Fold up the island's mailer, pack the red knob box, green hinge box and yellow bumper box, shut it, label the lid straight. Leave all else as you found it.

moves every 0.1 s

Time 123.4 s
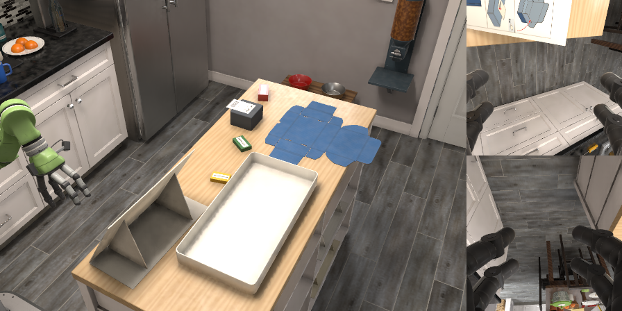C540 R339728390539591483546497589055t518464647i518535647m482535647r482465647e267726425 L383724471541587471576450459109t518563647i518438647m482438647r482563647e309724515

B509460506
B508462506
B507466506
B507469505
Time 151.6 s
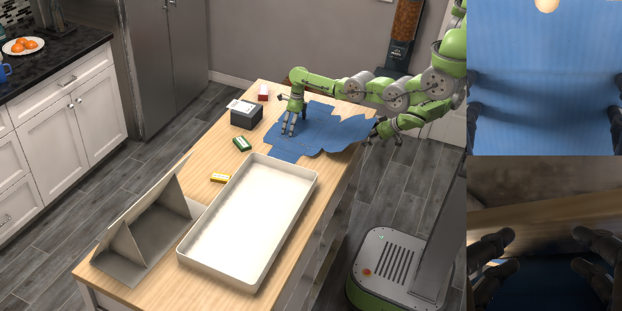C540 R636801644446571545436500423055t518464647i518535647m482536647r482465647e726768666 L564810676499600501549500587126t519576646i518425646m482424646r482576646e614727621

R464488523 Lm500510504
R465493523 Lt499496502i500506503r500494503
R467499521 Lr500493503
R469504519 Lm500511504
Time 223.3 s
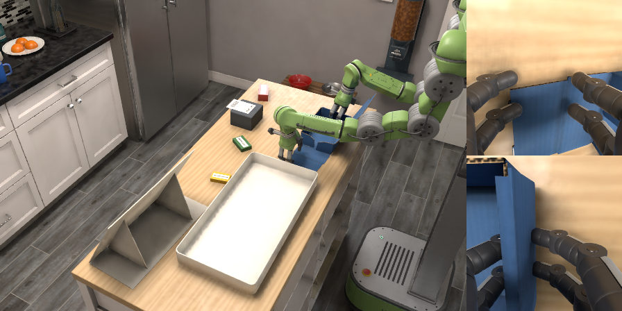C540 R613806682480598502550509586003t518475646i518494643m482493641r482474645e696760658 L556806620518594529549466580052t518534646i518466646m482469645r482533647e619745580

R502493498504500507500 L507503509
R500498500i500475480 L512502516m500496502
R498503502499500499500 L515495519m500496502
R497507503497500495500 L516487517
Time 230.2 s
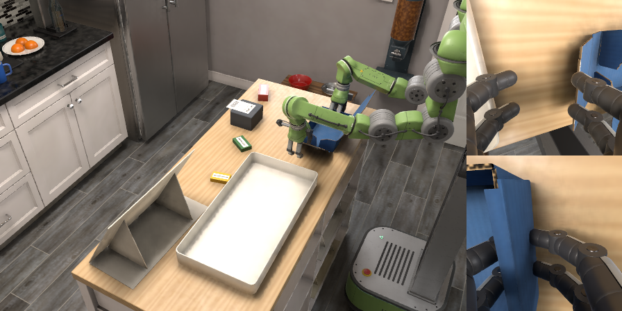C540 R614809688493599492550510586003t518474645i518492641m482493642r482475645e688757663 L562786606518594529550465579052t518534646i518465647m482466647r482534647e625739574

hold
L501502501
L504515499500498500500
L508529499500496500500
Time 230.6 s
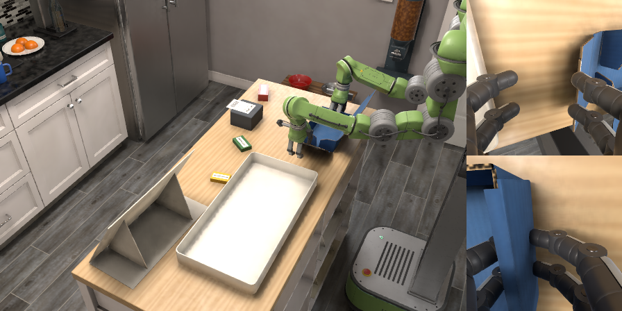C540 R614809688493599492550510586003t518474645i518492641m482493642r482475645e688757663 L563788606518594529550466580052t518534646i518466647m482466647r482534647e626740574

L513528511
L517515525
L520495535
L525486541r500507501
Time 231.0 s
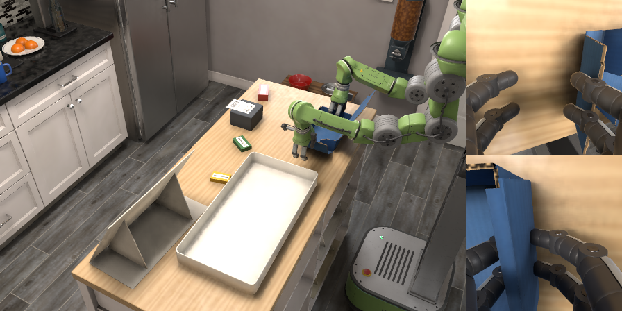C540 R614809688493600493551510586003t518474645i518493641m482494642r482475645e688757663 L569794614518594530547465581051t518533646i518466647m482466647r482530646e631745575

L524481542r500506501
L523484539r500504501
L520489534r500503501
L517495530e506499508
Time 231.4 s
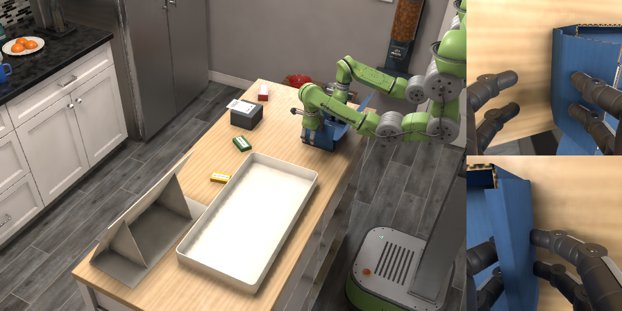C540 R614809688493599492551510586003t518474645i518493641m482494642r482475645e688757663 L579787630517594529547466581051t518533646i518466647m482466647r482535647e636745579

L514503526e505501506
L513511523
L511519519r500501500
L508524515
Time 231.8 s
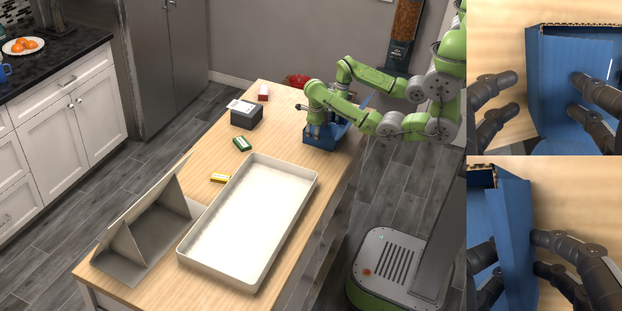C540 R614809688493599492551510586003t518474645i518493641m482494642r482475645e688757663 L584791639517594529547466581051t518533646i518466647m482466647r482533647e638747582

L505528508
L501530502
L497529496r500502500
L495527491i500503500m500503500
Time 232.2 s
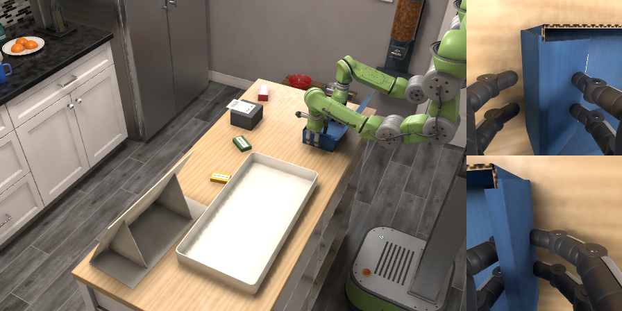C540 R614809688493599492551510586003t518474645i518493641m482494642r482475645e688757663 L585802641518594530547465581052t518534646i518466647m482466647r482536647e638751582

L497518491497500502500i500505500m500505500
L499508495493500504500t500500501m500505500
L501501498492500505500i500505500m500505500
L502500499492500505500i500505500m500506500
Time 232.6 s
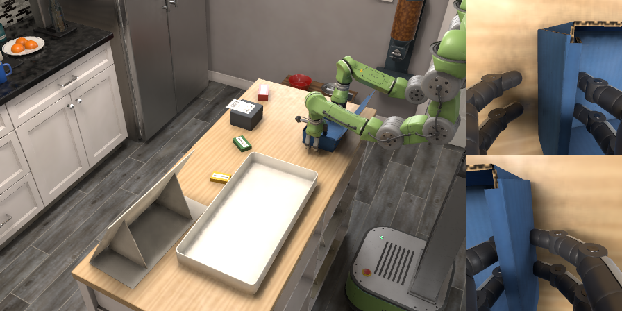C540 R614809688493599492551510586003t518474645i518493641m482494642r482475645e688757663 L584807639514596523549473583050t518536647i518471647m482471647r482537647e640752582

L502500499492500505500i500505500
L502500499492500505500t500499499i500505500m500506500
L502501498492500505500i500505500m500506500
L501500499492500504500i500505500m500506500
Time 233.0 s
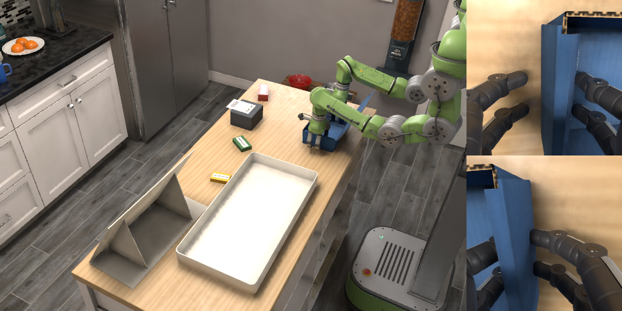C540 R614809688493599492551510586003t518474645i518493641m482494642r482475645e688757663 L585807638506599512550486585044t519537647i518477647m482478647r482537647e641751583

L501500499i500505500m500506500
L500500500498500501500i500505500m500506500
Li500505500m500506500
L499501499i500505500m500506500
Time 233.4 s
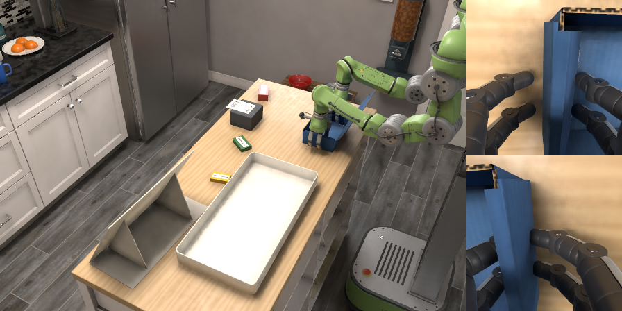C540 R614809688493599492550510586003t518474645i518493641m482494642r482475645e688757663 L585807638504600508550491586038t519537646i518482647m482484647r482537647e641751584

Li500505500m500506500
Li500505500m500506500
Li500505500m500506500
Li500505500m500506500
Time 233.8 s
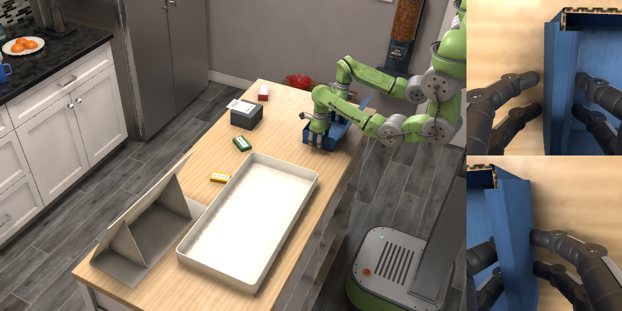C540 R614809688493599492551510586003t518474645i518493641m482494642r482475645e688757663 L585807638504600508550491586033t519537646i518488647m482491647r482537647e641751584

L499501498i500505500
L498501497i500505500
L497501496i500501500m500502499
L497502496t500489498i500512493m500514492r500485497
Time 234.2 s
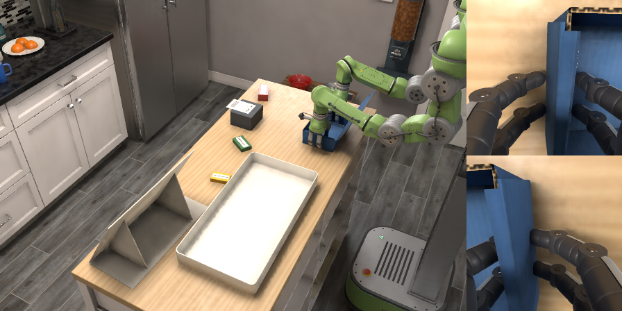C540 R614809688493599492551510586003t518474645i518493641m482494642r482475645e688757663 L585807637504600508550491586028t519537646i518493647m482495647r482537647e641751584

L498504497t500479495i500524485m500526484r500471492
L499506498t500473492i500530479m500531478r500463487
L500507500t500482494i500521486m500525482r500473490
L500508501t500486495i500518488m500522484r500476492
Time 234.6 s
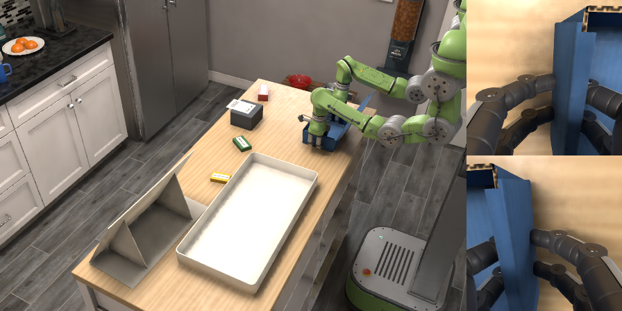C540 R614809688493600493551510586003t518474645i518493641m482494642r482475645e688757663 L584809636504600508550491586003t519524644i518505640m482505641r482524644e641751583

L500511501i500517489m500522485
L501514501
Li500517488m500521485r500475491
hold
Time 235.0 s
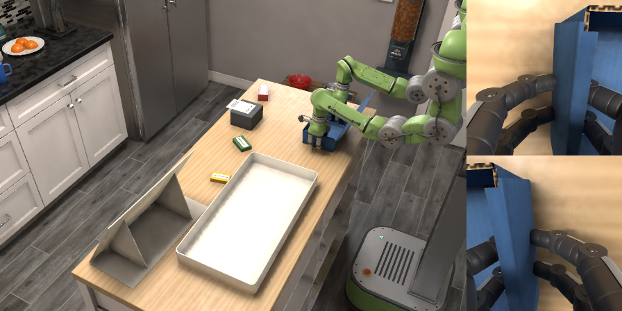C540 R614809688493600493551510586003t518474645i518493641m482494642r482475645e687757663 L584809636504599509550490586003t518524644i518505639m482506640r482525644e641752583

hold
L500511500t500493498i500509495m500511494r500487497
L499509499t500500501i500500501m500500501r500499500
L499507499t500501500i500499500m500499500r500501500
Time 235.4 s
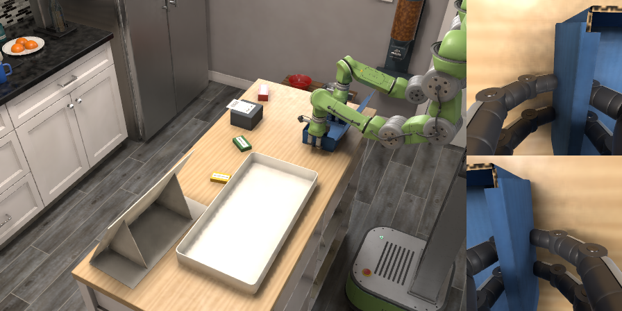C540 R614809688493599493551510586003t518474645i518493641m482494642r482475645e687757663 L584809636504599509550490586005t518526645i518505639m482506641r482527644e641752583

L498504498t500501499i500498500m500498500
L498499498t500501499i500498500m500498500r500501500
L498496498t500501500i500497500m500497500r500501500
L498494498t500509501i500483504m500483503r500508501
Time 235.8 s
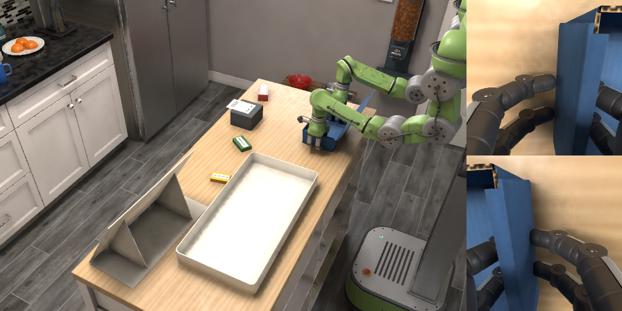C540 R614809688493599492551510586003t518474645i518493641m482494642r482475645e688757663 L583809635504600508550491586012t518530644i518502640m482503641r482530645e641752583

L497492498499500500500t500518502i500469506m500470505r500516502
L498486499495500499500t500521501i500464506m500464505r500520501
L499480500491498498500t500518500i500472503m500471503r500517500
L501480502490494497500t500504500i500484501
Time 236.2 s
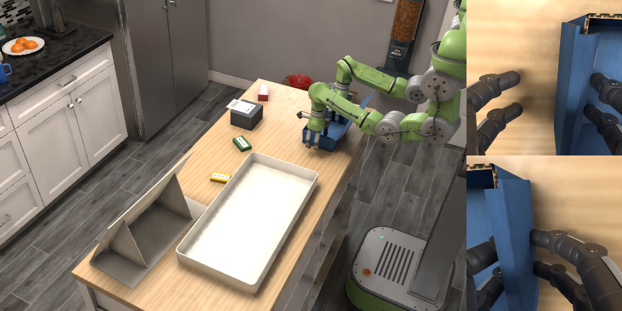C540 R614809688493599492551510586003t518474645i518493641m482494642r482475645e688757663 L583803635506600500548497588071t518554646i518466646m482467646r482552646e639748585

L502485503491490496500t500495501i500504500m500505500r500500501
L503491502492486494500t500487501i500514499m500515499r500487501
L503495501493483493500m500515498r500486500
L503496501493482493500r500488500
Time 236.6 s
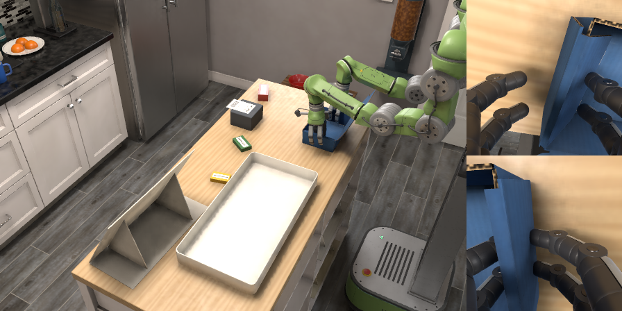C540 R614809688493599492551510586003t518474645i518493641m482494642r482475645e688757663 L585799635515598491529504596054t518546647i518476645m482478645r482542646e634743591

L503496501492482494500t500492500i500486501m500485501r500495500
L503496502491483495500t500491500
Re499502500 L503496503490483496500t500491499e489484512
Re499503500 L503496504490483497500t500491499e489479513
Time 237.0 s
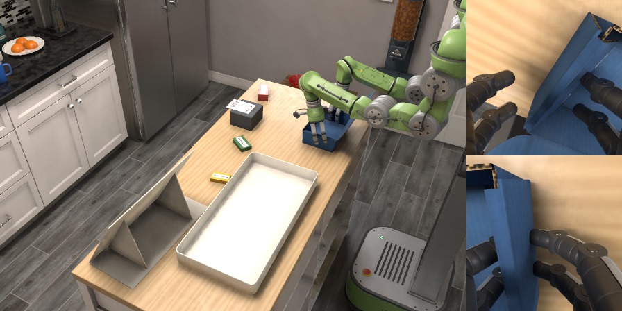C540 R614809688493599492551510586003t518474645i518493641m482493642r482475645e688757663 L587797637525595484506515599063t518542647i518463647m482463647r482539647e629738595

L503496503490483497500t500491499e489481512
L503497503490483497500
L503497503489483498500m500499500
L504498504490483501500t501493500
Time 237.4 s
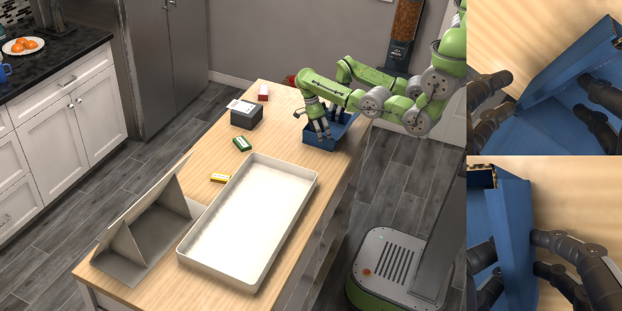C540 R614809688493599492551510586003t518474645i518493641m482494642r482475645e688757663 L588795638533591477483530594062t518539646i518462647m482462647r482539647e625732601

L504498504490483503500
L504499504490483505500
L503499504490483505500
Re499502500 L503500504490483505500e498496507
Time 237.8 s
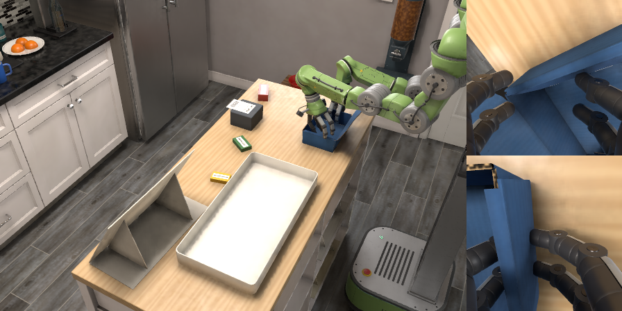C540 R614809688493599492551510586003t518474645i518493641m482493642r482475645e688757663 L590794641533590472460540582060t518537647i518462647m482461647r482539647e624731604

L502501504491483506500e498497507
L502502504491483507500t501497499
L502503504491483507500
L502502504491483507500t501498499e500500506
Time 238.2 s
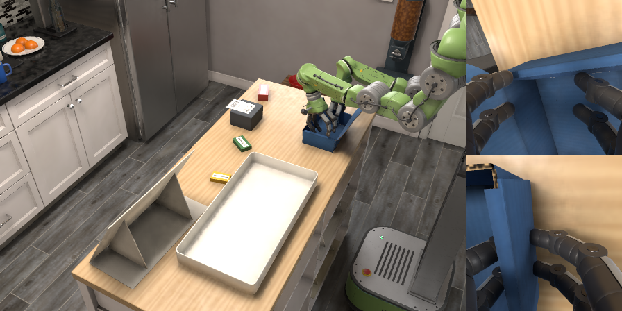C540 R614809688493599492550510586003t518474645i518493641m482493642r482475645e688757663 L591795643532589469438545564059t519537646i518462647m482461647r482539647e624730607

L502503503492484507500t500499500e500501505
L500504500494487506500
L498506497496492504500t500499500
Re499502500 L498507495t501500500e499500500
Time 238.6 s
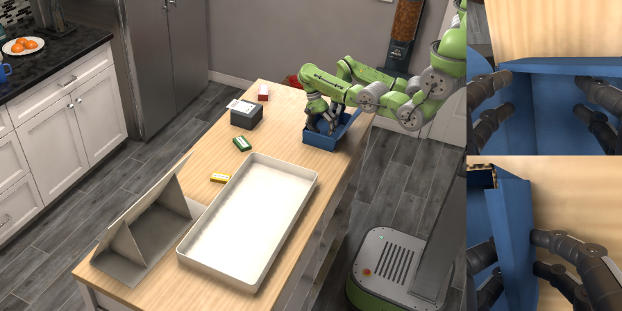C540 R614809688493599492550510586003t518474645i518493641m482493642r482475645e688758663 L591796644530589467426544551059t518536646i518462647m482461647r482539647e624731608

L498507494
L498506495t501501500
L499505496499499500500t501502500
L499506496t501503501
